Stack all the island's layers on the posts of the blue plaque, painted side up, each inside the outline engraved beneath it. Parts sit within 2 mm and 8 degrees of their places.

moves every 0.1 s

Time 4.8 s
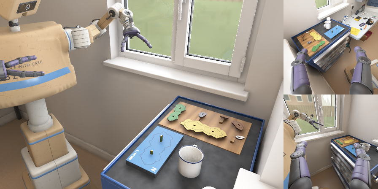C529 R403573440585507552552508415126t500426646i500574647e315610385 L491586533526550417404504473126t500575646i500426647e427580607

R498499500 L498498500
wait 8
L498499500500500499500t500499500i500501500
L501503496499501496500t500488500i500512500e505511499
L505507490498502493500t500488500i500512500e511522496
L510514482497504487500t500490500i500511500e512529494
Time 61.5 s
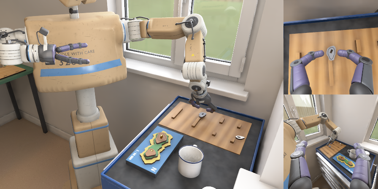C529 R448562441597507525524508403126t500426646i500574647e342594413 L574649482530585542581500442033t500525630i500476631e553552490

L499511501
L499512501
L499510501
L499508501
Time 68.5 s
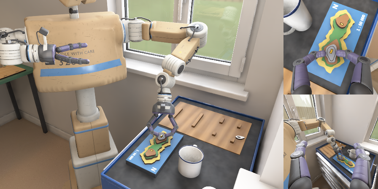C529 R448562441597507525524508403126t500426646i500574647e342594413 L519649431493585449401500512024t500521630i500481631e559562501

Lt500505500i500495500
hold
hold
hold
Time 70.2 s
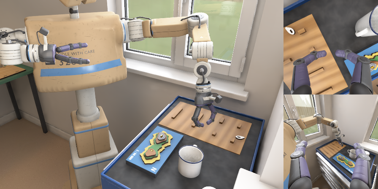C529 R448562441597507525524508403126t500426646i500574647e342594413 L567639436511595471419492442022t500520630i500481630e561553508

L561502506505470499500
L562503506504470497500
L558504506503472496500
L550504505503476496500
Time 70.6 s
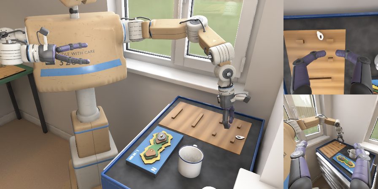C529 R448562441597507525524508403126t500426646i500574647e342594413 L593641439522596484450497413023t500520630i500481631e558555498

L537508504502482496500
L523516503501489496500
L512521502500494497500
L504521501
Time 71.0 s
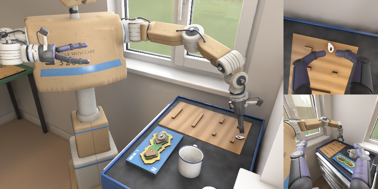C529 R448562441597507525524508403126t500426646i500574647e342594413 L605647441527596491468500405023t500520630i500481631e552563488

L499514501
L498506501500500499500
L498500501
hold
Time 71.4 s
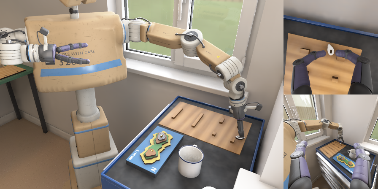C529 R448562441597507525524508403126t500426646i500574647e342594413 L606652440528596491468500405023t500520630i500481631e551566486

hold
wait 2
L497497503
hold
hold
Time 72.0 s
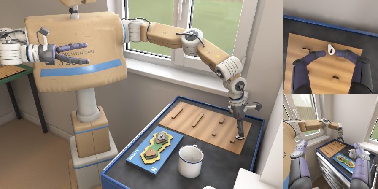C529 R448562441597507525524508403126t500426646i500574647e342594413 L606652441528595491468500405023t500520630i500481631e552565487

L497498501
hold
L497499501
L497504501
L497510501
L497512502
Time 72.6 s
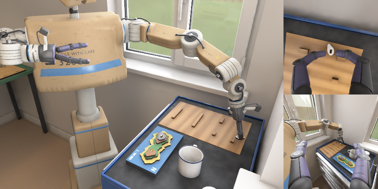C529 R448562441597507525524508403126t500426646i500574647e342594413 L605654440528596491468500405023t500520630i500481631e551567486

L498510502
L498507502
L498506502
hold
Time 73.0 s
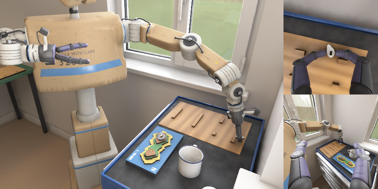C529 R448562441597507525524508403126t500426646i500574647e342594413 L605658441528596491468500405023t500520630i500481631e550570485

L497500501
hold
Lt500494500i500505500
hold
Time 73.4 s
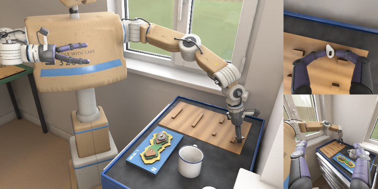C529 R448562441597507525524508403126t500426646i500574647e342594413 L605659440528596491468500405021t500519630i500481631e550571485

Lt500495500i500505500
Lt500502500i500501500
Lt500497497i500508496
Lt500493495i500513492
